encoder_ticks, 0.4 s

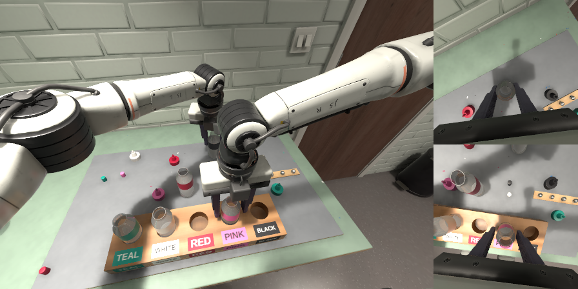R joints 110 28 -110 123 -80 72 -89, 334 -83 83, 0 0 -100, 0 -100 0, 60. L joints 94 -10 -102 46 -86 73 -144, 594 -85 73, 21 -8 -97, -34 -94 0, 46. Torso joints 334. Base. Camera 151 -15 490, 71 -13 -69, -18 -98 0
3302,2365,794,3450,1136,2865,1031,60,3113,1933,886,2568,1068,2876,413,46,334,0,0,2048

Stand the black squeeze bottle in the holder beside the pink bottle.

3370,2382,846,3443,1232,2916,1000,60,3117,1936,887,2575,1069,2878,416,43,333,0,0,2048
